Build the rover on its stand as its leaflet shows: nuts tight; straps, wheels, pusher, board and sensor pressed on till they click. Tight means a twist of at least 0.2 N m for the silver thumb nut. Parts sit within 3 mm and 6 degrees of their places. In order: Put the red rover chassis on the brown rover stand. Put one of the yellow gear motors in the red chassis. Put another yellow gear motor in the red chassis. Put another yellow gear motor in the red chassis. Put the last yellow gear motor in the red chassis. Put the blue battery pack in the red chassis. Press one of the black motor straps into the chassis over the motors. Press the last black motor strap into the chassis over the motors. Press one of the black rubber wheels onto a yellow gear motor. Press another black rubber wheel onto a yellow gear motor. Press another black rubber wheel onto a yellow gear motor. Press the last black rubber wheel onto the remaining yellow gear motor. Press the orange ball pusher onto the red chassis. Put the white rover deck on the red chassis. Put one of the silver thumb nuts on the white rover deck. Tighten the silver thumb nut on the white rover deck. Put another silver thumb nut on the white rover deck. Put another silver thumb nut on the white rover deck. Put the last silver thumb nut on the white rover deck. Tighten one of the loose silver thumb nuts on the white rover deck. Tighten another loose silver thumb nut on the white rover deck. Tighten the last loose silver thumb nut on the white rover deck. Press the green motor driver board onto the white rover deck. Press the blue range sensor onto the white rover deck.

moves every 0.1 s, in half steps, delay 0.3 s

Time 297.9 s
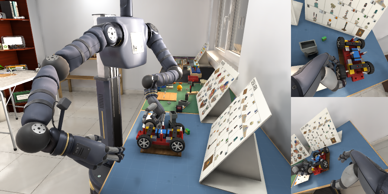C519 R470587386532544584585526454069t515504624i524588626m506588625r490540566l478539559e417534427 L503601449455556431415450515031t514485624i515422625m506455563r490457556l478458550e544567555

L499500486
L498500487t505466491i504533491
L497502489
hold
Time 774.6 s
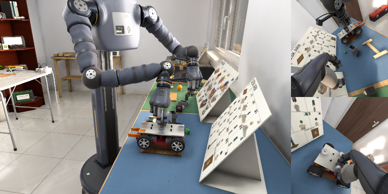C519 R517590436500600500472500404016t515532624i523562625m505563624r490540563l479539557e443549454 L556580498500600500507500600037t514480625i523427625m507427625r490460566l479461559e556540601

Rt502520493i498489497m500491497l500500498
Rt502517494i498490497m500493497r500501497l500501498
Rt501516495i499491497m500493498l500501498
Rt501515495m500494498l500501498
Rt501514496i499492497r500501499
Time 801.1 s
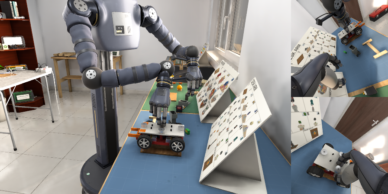C519 R516590436500600500470500404027t515527624i523569625m506568625r490540566l479539559e444550454 L556580498500600500507500600037t514480625i523427625m507427625r490460566l479461559e556539601

Rt502518495i499492498m500492497r500500497l500500498
Rt503530489i498487495m500487494l501500497
Rt503525491r500500497
Ri498487496m499487495r500500497l501501497
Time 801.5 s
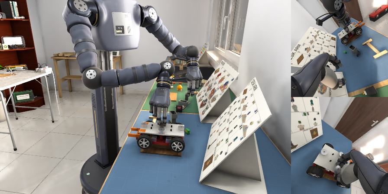C519 R516590436500600500470500405022t515527624i524564625m506564625r490540566l479539560e444550454 L556580498500600500507500600037t514480625i523427625m507427625r490460566l479461559e556539601

Rt502523492i498488496m499488495r500500497
Rt502522492i498489496r500500497l500500498
Rt502520493i498490497m500490496r500500497l500500498
Rt501511497i499495498m500495498r500500499l500500499
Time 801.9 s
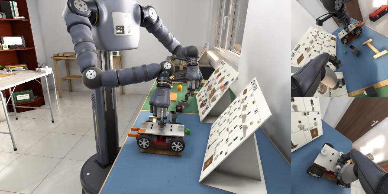C519 R517591436500600500470500404016t515531623i524562625m506562624r490540562l479540556e444550454 L556580498500600500507500600037t514480625i523427625m507427625r490460566l479461559e556539601

Rt500501500i500500501m500499500r500500501l500500501
Rt500499500i500501500m500501500
Rt500498500i500502500m500502500
Rt500497499i500504499m500504499r500500501
Rt500492500i500508500m500508500r500500502l501500501
Rl500500502
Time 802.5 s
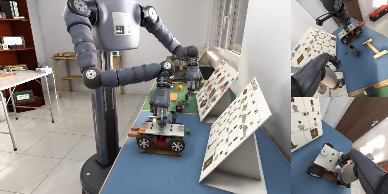C519 R517590436500600500470500404019t515529624i524563626m506564625r490540560l479540555e444550454 L556580498500600500507500600037t514480625i523427625m507427625r490460566l479461559e556539601

Ri500505501r500500502
Rr500500502l500500502
Rr500500502
Rr500500502l500500502
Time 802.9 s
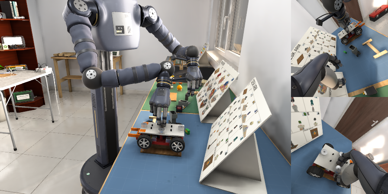C519 R517590436500600500470500404034t515522624i524571625m506572625r491540562l479540556e444550454 L556580498500600500507500600037t514480625i523427625m507427625r490460566l479461559e556539601

hold
Rr500500501
Rl501499501
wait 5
Rt500508500i500493499m500492500
R500498500t500511500m500489500
Rt500510500m501493500
Rt500503500i500496500m500496500
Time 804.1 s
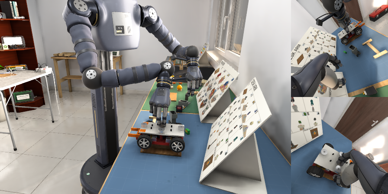C519 R517590436500600500470500404036t515521624i524572626m506572625r491540566l479539560e444550454 L556580498500600500507500600037t514480625i523427625m507427625r490460566l479461559e556539601

Rt500497500i500497500m500501500
Ri500496501
Rt501511497i499497499m500494498r499501499l500500499
Rt502523493i498492497m500488496r500500497l500500497
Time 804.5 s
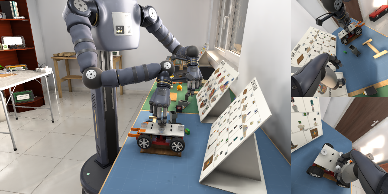C519 R517590436500600500470500404020t515529624i524564625m506564626r491540566l479539560e444550454 L556580498500600500507500600037t514480625i523427625m507427625r490460566l479461559e556539601

Rt503529489i498489495m499486494r500500497
Rt502519494i499492497m500490496r500500497l501500497
R500500500t501515495i499494498m500491496r500500497l501501497
Rt501514496m500492497r500500497
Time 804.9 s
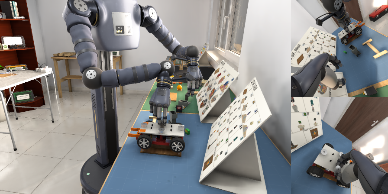C519 R517590436500600500470500404017t515531624i524562625m506563625r490540564l479539558e444550454 L556580498500600500507500600037t514480625i523427625m507427625r490460566l479461559e556540601

Rt501514496i499495499r500500497l500500498
Rt501510497i499497499m500494498l500500499
Rt500503499i500499499m500498499r500500501
Rt500499500i500501500m500501500l500500501
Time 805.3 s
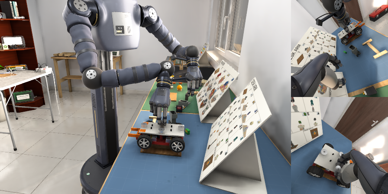C519 R517590436500600500470500404017t515531624i524563625m506563625r491540559l479540554e444550454 L556580498500600500507500600037t514480625i523427625m507427625r490460566l479461559e556539601

Rt500498500i500502500m500502500
Rt500497500i500503500m500503500
Rt500496500i500504500m500504500
Rt500493500i500506500m500507499r500500502l500500502
Ri500506501m500506500l500500503
Rr500500502l500500504
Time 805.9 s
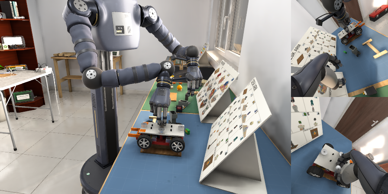C519 R517590436500600500470500404023t515528624i524566625m506566625r491540561l479540555e444550454 L556580498500600500507500600037t514480625i523427625m507427625r490460566l479461559e556539601

Rr500500502l500500502
Rt500499501r500500502l500500502
hold
Rr499500502
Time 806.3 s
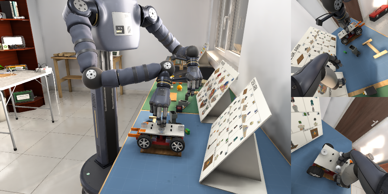C519 R517590436500600500470500404036t515521624i524572626m506573625r491540564l478539559e444550454 L556580498500600500507500600037t514480625i523427625m507427625r490460566l479461559e556539601

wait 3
Rr500501500
hold
hold
Rt500506500i500494500m500491500
R500500500502500501500m500489500
Rt500506500i500494500m500495500
Rt500506500i500494500m500496500
Rt500506500m500500499
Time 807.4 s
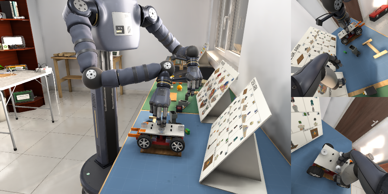C519 R517590436500600500470500404034t515522625i524571626m506571626r490540566l478539560e444550454 L556580498500600500507500600037t514480625i523427625m507427625r490460566l479461559e556539601

Rt501506498i499497499m500496498l501500499
Rt501510496i499496498m500493497r500500497l501500497
Rt501508497m500494498
Rt501509497m500494498r500500497
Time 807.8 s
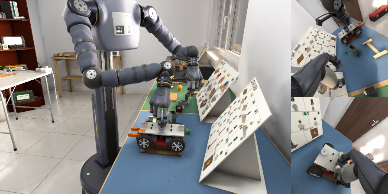C519 R517590436500600500470500404020t515529625i524564626m506565626r490540566l478539560e444550454 L556580498500600500507500600037t514480625i523427625m507427625r490460566l479461559e556539601

Rt501512497i499495499m500493498r500500497l501500498
Rt501513496i499494498l501500498
Rt501514496i499493498m500491497r500500497l500500498
Rr500501497l500500498
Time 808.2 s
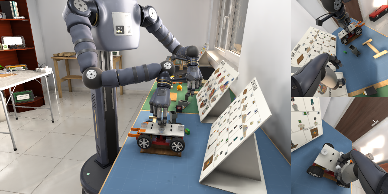C519 R517591436500600500470500404018t515531624i524563625m506564625r490540563l479540557e444550454 L556580498500600500507500600037t514480625i523427625m507427625r490460566l479461559e556540601

Rt501510497i499495499m500494498r500500498
Rt500504499i500499499m500498499r500500501l501500500
Rt500499500i500501500m500501500l500500501
Rt500498500i500502500m500502500
Rt500497500i500503500m500503500l500500501
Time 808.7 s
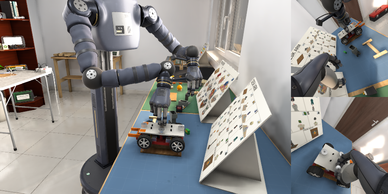C519 R517590436500600500470500404017t515531624i524563625m507563625r490540559l479540554e444550454 L556580498500600500507500600037t514480625i523427625m507427625r490460566l479461559e556539601

Rt500496500i500504500m500504500
Rt500493500i500507500m500508500r500500502l501500502
Rm500506500r500501503l500500502
Ri500504500r500500504l500500503
Rr500500502
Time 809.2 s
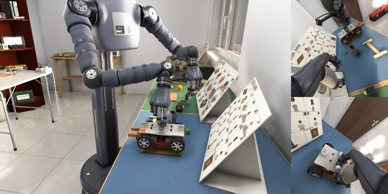C519 R517590436500600500470500404026t515526624i524567625m507568625r490540561l478540555e444550454 L556580498500600500507500600037t514480625i523427625m507427625r490460566l479461559e556539601

Rr500500502
Rr500500502l500500501
hold
hold
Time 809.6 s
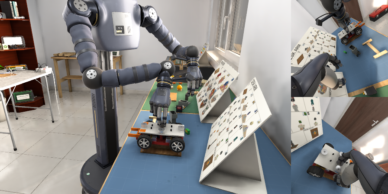C519 R517590436500600500470500404036t515522624i524572625m507573625r490540565l478540558e444550454 L556580498500600500507500600037t514480625i523427625m507427625r490460566l479461559e556539601

hold
Rt500499500
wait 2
Rt500508501i499493501m500491500
Rt500511501i499489501m500488500
Rt500503500i500498500m500498500
Rt501510497i500494498m499495498r500500499l501500499
Rt502514496i499494498m499493497r500500497l501500497
Rt502517495i499490498m499490497
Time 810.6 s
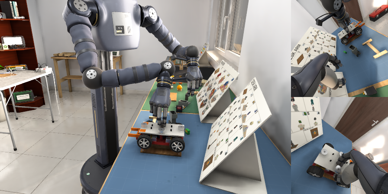C519 R517590436500600500470500404025t515527625i524567626m507566626r490540566l478539559e444550454 L556580498500600500507500600037t514480625i523427625m507427625r490460566l479461559e556539601

Rt502523492i498488497m500488496r500500497
Rr500500497l500500498
Rt502521493i498490497l500501498
Rt502519494i499491497m500490496r500500497l501501498
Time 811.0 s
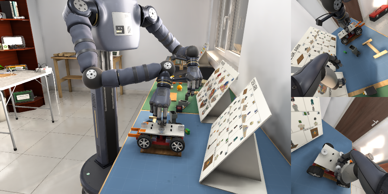C519 R517590436500600500470500404017t515531624i524563625m506564625r490540564l479540557e444550454 L556580498500600500507500600037t514480625i523427625m507427625r490460566l479461559e556539601

Rt502517494i499492497m499491496r500500497l501501498
Rt501516495i499493498m499492497l500501498
Rt501514496i499494498m500493497r500501497l500500498
Rt501511497i499495498m500495498r500501499l500500499
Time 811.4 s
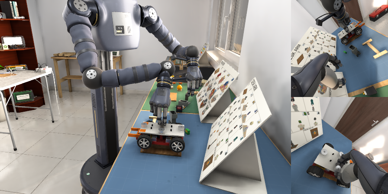C519 R517590436500600500470500404016t515531624i524562625m506563625r490540560l479540554e444550454 L556580498500600500507500600037t514480625i523427625m507427625r490460566l479461559e556539601

Rt500504499i500498499m500498499r500500501
Rt500499500i500501500m500501500l500500501
Rt500498500i500502500m500502500
Rt500497500i500503500m500503500
Rt500496500i500504500m500504500
Rt500493500i500507500m500507500r500500502l500500502
Rt500494500i500506500r500500504l500500503
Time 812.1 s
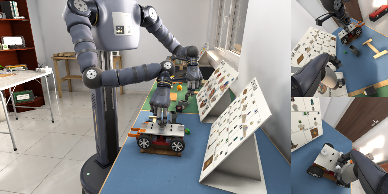C519 R517590436500600500470500404020t515529624i524564625m506565625r491540559l479541553e444550454 L556580498500600500507500600037t514480625i523427625m507427625r490460566l479461559e556539601

Rl500500503
Rr499500504
Rl500500502
hold
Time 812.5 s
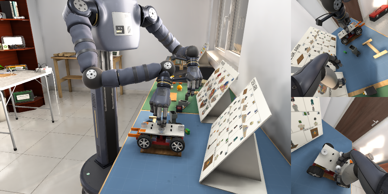C519 R517590436500600500470500404033t515523624i524571625m506572625r491540561l478541555e444550454 L556580498500600500507500600037t514480625i523427625m507427625r490460566l479461559e556539601

Rr500500502
Rl500499501
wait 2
Rl501499501
hold
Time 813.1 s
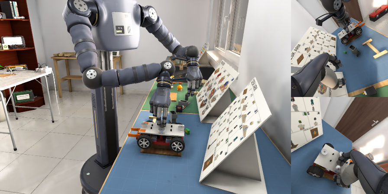C519 R517590436500600500470500404036t515521624i524572625m506573625r490540566l479539559e444550454 L556580498500600500507500600037t514480625i523427625m507427625r490460566l479461559e556539601

hold
Rt500508500i499492500m500492500
Rt501503500i499499500m500499500
R500498500498500499500t501513497i499494499m500494498r500500498l500500499
Rt500503500i500496500m500495500r500500499l500500501
Ri500497501m500496501l500500501
R498500499t500495501i501497501m500497501r500500501l500500501
Rt500502500i500499500
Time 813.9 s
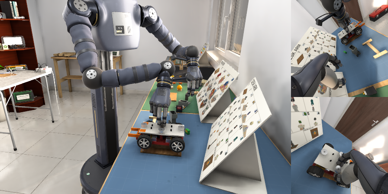C519 R517590436500600500470500404023t515530623i523567625m506568624r490540566l479539559e444550454 L556580498500600500507500600037t514480625i523427625m507427625r490460566l479461559e556539601

Rt501512497i499494498m500494497r500501498l500500498
R501502503t502520494i499491497m500491496r500500497l501500497
Rt501516496i499493498m500493497r500500497
Rt501516495i499492497m500492497r500500497l501501497
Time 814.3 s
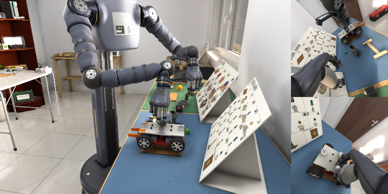C519 R517590436500600500470500404020t515528624i524564626m506564625r490540566l478539560e444550454 L556580498500600500507500600037t514480625i523427625m507427625r490460566l479461559e556539601

Rt501516495m500491497r500500497
Rr500500497l500500498
Rt501515495m500492497r500500497l500500498
Rl500500498
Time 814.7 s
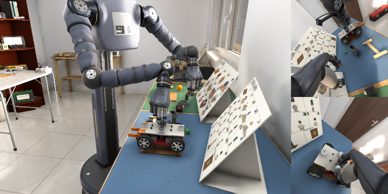C519 R517590436500600500470500404017t515531624i524563625m506563625r490540562l479540556e444550454 L556580498500600500507500600037t514480625i523427625m507427625r490460566l479461559e556539601

Rr500501497l500501498
hold
hold
Rt501508498i499496499m500496498
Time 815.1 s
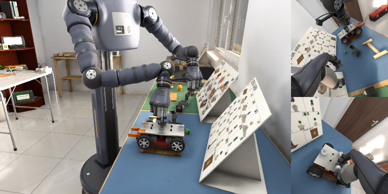C519 R517590436500600500470500405017t515531624i524563625m506563625r490540558l479540553e444550454 L556580498500600500507500600037t514480625i523427625m507427625r490460566l479461559e556539601

Rt500499500i500499500m500499500r500499501l500500501
Rt500498500i500501500m500501500
Rt500497500i500503500m500503500
Rt500497500i500504500m500504500
Rt500493500i500507500m500508500r500500502l500499501
Rr500500503l500500502
Rt500495500i500504500r500499503l500500502
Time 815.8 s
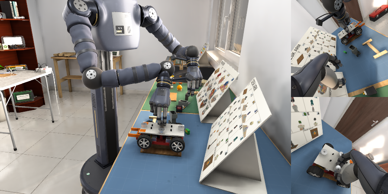C519 R517590436500600500470500404022t515528624i524565625m506566625r490540558l478541553e444550454 L556580498500600500507500600037t514480625i523427625m507427625r490460566l479461559e556539601

Ri500502500m500501500r500500502
Rr500500502l500500502
Rr500500502
Rr500500502
Rr500501503l501499503
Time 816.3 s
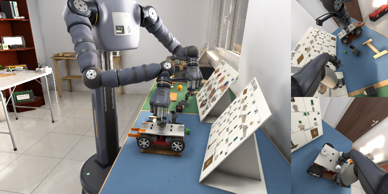C519 R517590436500600500470500404036t515521624i524572625m507573625r490540562l478540556e444550454 L556580498500600500507500600037t514480625i523427625m507427625r490460566l479461559e556539601

hold
Rr500500502
hold
hold
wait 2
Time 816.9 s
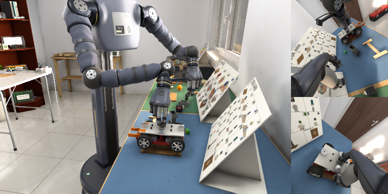C519 R517590436500600500470500404036t515521624i524572625m507573625r490540566l479539560e444550454 L556580498500600500507500600037t514480625i523427625m507427625r490460566l479461559e556539601

hold
Rt500507500i500493500m500492500
Rt500511500i500489500m500489500
Rt500505500i500495500m500495500
Rt501507498i499497499m500497498r500500499l500500499
R500500500502500501500t502516495i498494498m499493497r500500497l500500497
Rt502517495i499493498m499492497l501500497
Rt501516495i499492498m499492497r500500497
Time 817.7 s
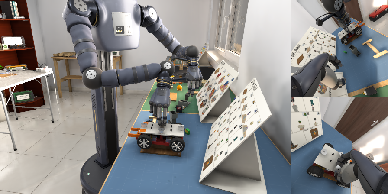C519 R517590436500600500470500404021t515529624i524565625m507565625r490540566l479539559e444550454 L556580498500600500507500600037t514480625i523427625m507427625r490460566l479461559e556539601

R498498499t502517494i499491497m500491496r500500497l501501498
Rt502520493i498489497m500489496l500500498
Rt502521493r500500497l500500498
Rm500489496r500500497l500500498
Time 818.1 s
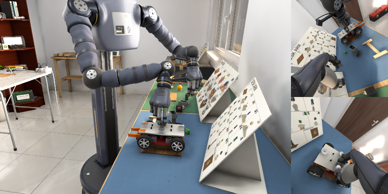C519 R517591436500600500470500404017t515532623i524564625m506564624r491540563l479539556e444550454 L556580498500600500507500600037t514480625i523427625m507427625r490460566l479461559e556539601

hold
Rt502520493i499490497m500490496r499501498l500501498
hold
Rt501519494i499491497m499491497r500501498l500501498
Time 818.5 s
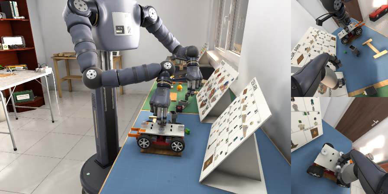C519 R517590436500600500470500404016t515532623i523563625m506563625r491540559l479540554e444550454 L556580498500600500507500600037t514480625i523427625m507427625r490460566l479461559e556539601

hold
Rt500509498i499496499m500495499
Rt500500499i499500500m501500500r500500501l500500501
Rt500499500i500502500m501502500
Rt500498500i500503500m500503500
Rt500497500i500504500m500504499
Rt500493500i500507500m500507500r499499502l500500501
Rt500493500r500499504
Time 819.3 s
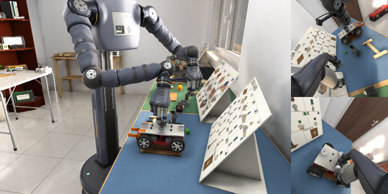C519 R517590436500600500470500405020t515530624i523564625m506565625r491541557l478541552e444550454 L556580498500600500507500600037t514480625i523427625m507427625r490460566l479461559e556539601

Rl501498503
Ri500502500l501498504
Rr500500502l500499502
Rt500499500r500500502l500500502
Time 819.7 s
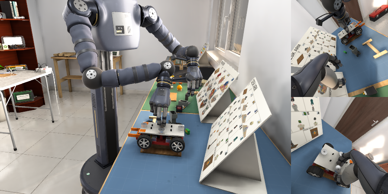C519 R516590436500600500470500405032t515524624i524571625m506571625r490540560l478541553e444550454 L556580498500600500507500600037t514480625i523427625m507427625r490460566l479461559e556539601

Rr500500502l500500502
Rr500500502
Rl500500502
Rr500500502
Rr500501501
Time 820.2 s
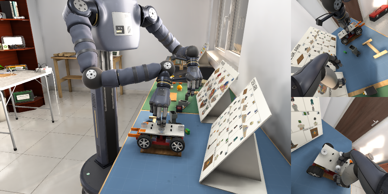C519 R516590436500600500470500405036t515521624i524573625m506572625r491539564l479539558e444550454 L556580498500600500507500600037t514480625i523427625m507427625r490460566l479461559e556539601

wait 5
Rt500507500i500493500m500492500
Rt500511500i500489500m500489500
Rt500505500i500495500m500496500
Rt501508498i499497499m500497498
Rt502516495i499494498m499493496r499500497l501500498
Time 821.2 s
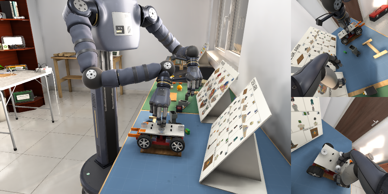C519 R517590436500600500470500404025t515527624i524567625m507566625r491540566l478539559e444550454 L556580498500600500507500600037t514480625i523427625m507427625r490460566l479461559e556539601

Rt502518495i499492498m499490497
Rt502520494i499490498m499490497r500500497l501501497
Rt502520493i499491497r500500497
Rt502521493i498489497m500489496l501500498
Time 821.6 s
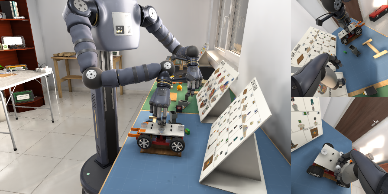C519 R517590436500600500470500404018t515532623i523564625m506564624r490540564l479539558e444550454 L556580498500600500507500600037t514480625i523427625m507427625r490460566l479461559e556540601

Rt502520493r500500497l500500498
Rt502519493i499490497l500500498
R500500500i499491497m500490496r500501497l500500498
Rt501518494i499492497m500491496l500501498
Rt501513496i499494498m500493498
